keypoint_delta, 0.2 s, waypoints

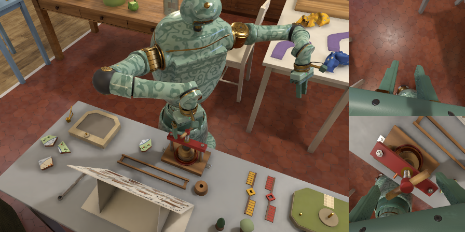R 47 810 666, 0 100 -1, -89 0 -45, 100. L 589 806 887, 22 94 -27, -79 0 -62, 30. Base. Camera 1008, -1 73 68, 100 1 0

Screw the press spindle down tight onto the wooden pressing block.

R501500500463502541534500457 L500500500
